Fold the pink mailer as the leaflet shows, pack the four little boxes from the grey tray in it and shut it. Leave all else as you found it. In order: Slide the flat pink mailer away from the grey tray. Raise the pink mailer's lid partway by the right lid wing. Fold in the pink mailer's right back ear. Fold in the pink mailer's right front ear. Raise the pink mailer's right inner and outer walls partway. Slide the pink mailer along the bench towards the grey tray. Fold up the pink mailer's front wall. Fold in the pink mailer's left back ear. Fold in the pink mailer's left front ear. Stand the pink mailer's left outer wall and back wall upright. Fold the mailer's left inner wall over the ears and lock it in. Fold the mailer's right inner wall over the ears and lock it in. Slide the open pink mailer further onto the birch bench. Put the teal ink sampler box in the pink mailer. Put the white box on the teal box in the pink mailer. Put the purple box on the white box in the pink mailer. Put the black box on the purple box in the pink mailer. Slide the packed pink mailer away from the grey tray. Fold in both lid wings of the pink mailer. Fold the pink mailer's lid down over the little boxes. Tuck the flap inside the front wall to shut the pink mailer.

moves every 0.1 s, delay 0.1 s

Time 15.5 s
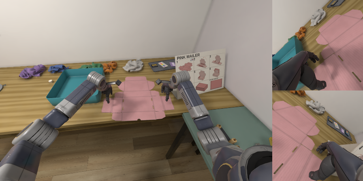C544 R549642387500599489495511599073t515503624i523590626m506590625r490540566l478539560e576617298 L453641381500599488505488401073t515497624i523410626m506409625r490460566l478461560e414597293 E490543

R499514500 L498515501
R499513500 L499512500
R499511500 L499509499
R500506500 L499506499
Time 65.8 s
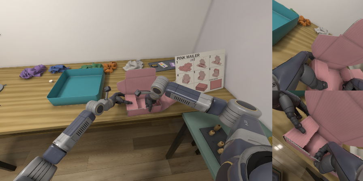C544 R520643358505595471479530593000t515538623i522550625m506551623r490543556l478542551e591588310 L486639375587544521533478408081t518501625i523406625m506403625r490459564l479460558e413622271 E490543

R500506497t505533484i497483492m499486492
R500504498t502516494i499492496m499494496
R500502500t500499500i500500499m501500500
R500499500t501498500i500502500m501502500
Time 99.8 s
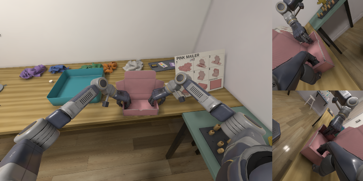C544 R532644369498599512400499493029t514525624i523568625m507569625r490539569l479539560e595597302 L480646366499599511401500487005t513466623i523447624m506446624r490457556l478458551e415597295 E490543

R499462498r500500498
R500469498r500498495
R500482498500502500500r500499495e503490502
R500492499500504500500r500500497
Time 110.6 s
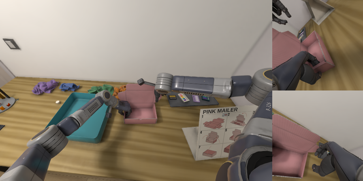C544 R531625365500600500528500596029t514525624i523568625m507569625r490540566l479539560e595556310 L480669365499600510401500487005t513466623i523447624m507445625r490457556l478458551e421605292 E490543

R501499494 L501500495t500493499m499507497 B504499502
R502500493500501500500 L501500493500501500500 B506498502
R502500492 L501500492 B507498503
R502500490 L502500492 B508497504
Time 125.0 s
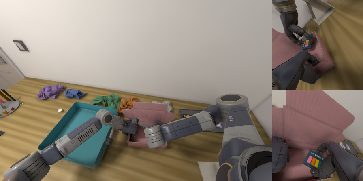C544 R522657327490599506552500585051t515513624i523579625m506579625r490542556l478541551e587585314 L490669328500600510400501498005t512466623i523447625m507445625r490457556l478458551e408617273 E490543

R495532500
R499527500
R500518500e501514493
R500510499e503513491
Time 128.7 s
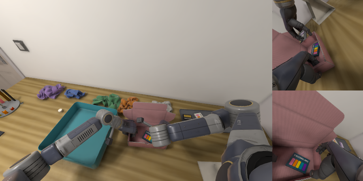C544 R535652323498600501559500581064t515507625i524586625m506586625r490541566l479539559e595586307 L490669328500600510400501498005t512466624i523446625m507445625r490457556l478458551e408617273 E490543

R552490489499516499500e537482464
R551492493500517500500e534480461
R549494497500516500500
R545496504500515499500
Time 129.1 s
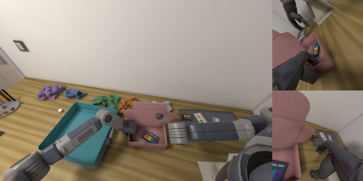C544 R557648319499600500576500565064t515507625i524586625m506586625r490541566l479539559e610577292 L490669329500600510400501498005t512466624i523446625m507445625r490457556l478458551e408617273 E490543

R541498512500513499500
R539500523500511500500e509486481
R538501531500510500500e505488490
R537501536500509499500e501495498
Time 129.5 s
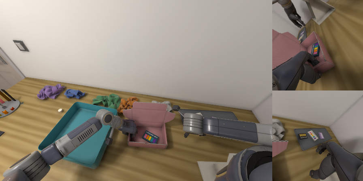C544 R576648324500600500588501548064t515507625i524586625m506586625r490541566l479539559e618571279 L490669329500600510400501498005t512466624i523446625m507445625r490457556l478458551e408617273 E490543

R536502538501509499500e499499503
R535503539501508500500e498500506
R535504537500508500500e496502510
R534511534500508500500e494508513
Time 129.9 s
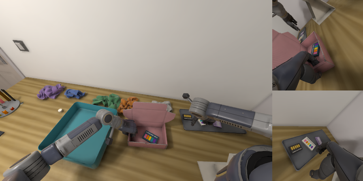C544 R592649341500600500593500536064t515507625i524586625m506586625r490541566l479539559e618569279 L490669329500600510400500498005t512466624i523446625m507445625r490457556l478458551e408617273 E490543

R533519532501508500500e492512516
R532524529501508499500
R528527524501507499500 Lt500491497i500503499
R516518514501505499500
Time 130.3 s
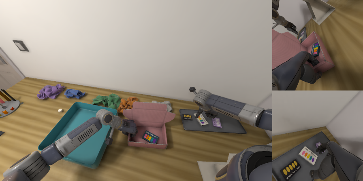C544 R608656355500600499597501524064t515507625i524586625m506586625r490541566l479539559e615574285 L490669329500600510400500498005t512466624i523446625m507445625r490457556l478458551e408617273 E490543

R504506504
R499499499
hold
hold
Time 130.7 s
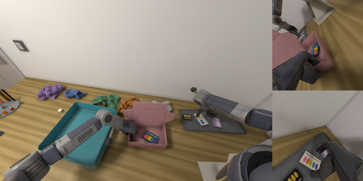C544 R612661359500600500598500519064t515507625i524586625m506586625r490541566l479539559e613578287 L490669328500600510400500498005t512466623i523446625m507445625r490457556l478458551e408617273 E490543

hold
R502510500
R504520501
R502521500
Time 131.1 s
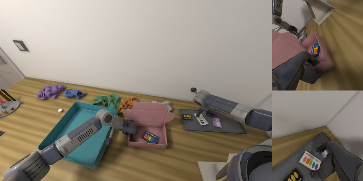C544 R613663360500600500598500519064t515507625i524586625m506586625r490541566l479539559e613579288 L490669329500600510400501498005t512466623i523446625m507445625r490457556l478458551e408617273 E490543

R501517499e495508505
R500513499
R500509499
R499504499
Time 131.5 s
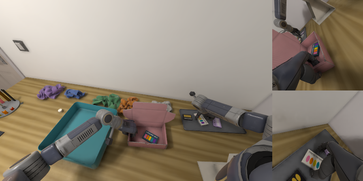C544 R614671360500600500598500519064t515507625i524586625m506586625r490541566l479539559e611583289 L490669329500600510400500498005t512466623i523446625m507445625r490457556l478458551e408617273 E490543

hold
hold
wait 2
Rt500504500i500495500m500495500
hold
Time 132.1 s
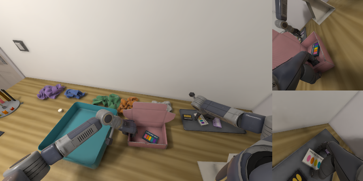C544 R614672360501600500598499520064t515507625i524586625m506586625r490541566l479539559e610584289 L490669329500600510400501498005t512466623i523446625m507445625r490457556l478458551e408617273 E490543

Rt500504500i500495500m500495500
Rt500504500i500495500m500495500
Rt500504500i500495500m500495500
Rt500504500i500495500m500495500
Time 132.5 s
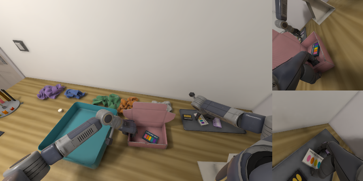C544 R614672360501600500598499520054t515512625i524580625m506581625r490541566l479539559e610584289 L490669329500600510400500498005t512466623i523446625m507445625r490457556l478458551e408617273 E490543

Rt500499500i500495500m500495500
Rt500501500i500499500m500499500
Rt501507500i500499500m500499500r500500499l500500499
Rt501513498i500497499m500498499r500500497l500500497
Rt501513498i499496499m500496499
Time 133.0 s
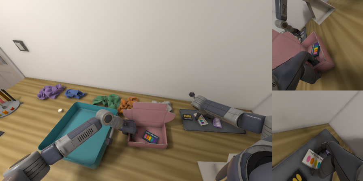C544 R614672360500600500598500520049t515513625i524577626m506577625r490541565l479539559e610584289 L490669329500600510400501498005t512466623i523446625m507445625r490457556l478458551e408617273 E490543

Rt500513498i499493499m500494498r500500497l501500497
Rt500511499i499492499m500493499r500500497
Rl501501498
Rr500500497l500501498
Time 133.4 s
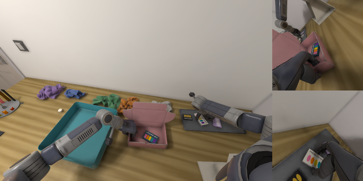C544 R614672360500600500598500520047t515515624i523576625m506576625r490540561l479540555e610584289 L490669329500600510400500498005t512466623i523446625m507445625r490457556l478458551e408617273 E490543

hold
R499494499t501512499r500501497l500500498 Lt501492497
R499484499
R500475499i500494500m500495499r500501498l500501498
R499469499e506481497
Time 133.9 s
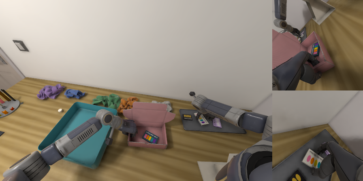C544 R614670360500600500598500520047t515514624i523576625m506576625r490541558l479540553e611582288 L490669328500600510400500498005t512466623i523446625m507445625r490457556l478458551e408617273 E490543

R499474499i500494499r499501499
R499487499
R499496499
hold
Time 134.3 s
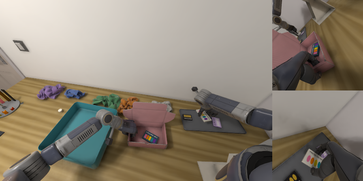C544 R614660360500600500598499519047t515514624i524576626m507576625r490542557l478541551e613577287 L490669329500600510400501498005t512466623i523446625m507445625r490457556l478458551e408617273 E490543

hold
R487487488500497500500
R474474476500493500500
R468472470500491500500e510482484
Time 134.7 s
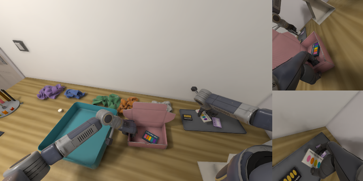C544 R610657356500600500597500523047t515514624i524576625m507576625r490542557l478541551e614576286 L490669328500600510400500498005t512466623i523447625m507445625r490457556l478458551e408617272 E490543

R465476468500490500500e508483486
R464484466500490500500e506490487
R463491463500491500500e504495490
R463496461499491500500e503498493
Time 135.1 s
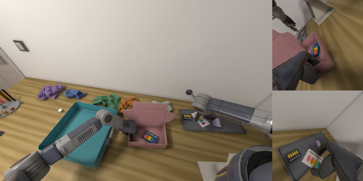C544 R597648345501600501594499535047t515514624i524576625m507576625r490542557l478541551e618569279 L490669329500600510400501498005t512466623i523446625m507445625r490457556l478458551e408617273 E490543

R463496461499491500500e502501496
R462497462500490501500e499501501
R461498464500489501500
R461498472500488500500
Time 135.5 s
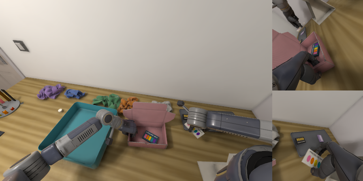C544 R581647328500600500588500548047t515514624i524576625m507576625r490542557l478541551e619569277 L490669329500600510400501498005t512466623i523447625m507445625r490457556l478458551e408617273 E490543

R461499480499487500500e490511522
R459501490499485500500e484511531
R456503498500484500500e479514536
R454504503500483500500e475514538
